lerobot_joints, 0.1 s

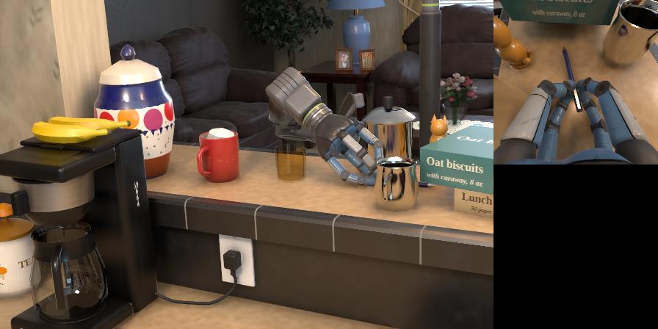R joints -18 68 101 53 141 -75 -93, 303 606 19, -46 65 -60, 82 6 -56, 9, tips 0 -11 147, 12 0 147, 2 14 147, -14 -2 146. Camera 901 1871 456, -25 -93 -28, -96 28 -6
{"j1.pos": -17.9, "j2.pos": 68.4, "j3.pos": 101.2, "j4.pos": 52.6, "j5.pos": 140.7, "j6.pos": -75.2, "j7.pos": -92.8, "grip.pos": 6, "thumb_x.pos": 0.0, "thumb_y.pos": -11.0, "thumb_z.pos": 147.0, "index_x.pos": 11.8, "index_y.pos": 0.4, "index_z.pos": 147.3, "middle_x.pos": 2.2, "middle_y.pos": 13.8, "middle_z.pos": 147.1, "ring_x.pos": -14.0, "ring_y.pos": -2.4, "ring_z.pos": 146.5}

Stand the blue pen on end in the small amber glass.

{"j1.pos": -18.0, "j2.pos": 68.2, "j3.pos": 101.3, "j4.pos": 52.2, "j5.pos": 140.8, "j6.pos": -75.6, "j7.pos": -92.8, "grip.pos": 3, "thumb_x.pos": 0.0, "thumb_y.pos": -5.0, "thumb_z.pos": 146.5, "index_x.pos": 5.3, "index_y.pos": 0.4, "index_z.pos": 146.3, "middle_x.pos": 0.5, "middle_y.pos": 14.5, "middle_z.pos": 146.8, "ring_x.pos": -15.5, "ring_y.pos": 0.4, "ring_z.pos": 146.8}
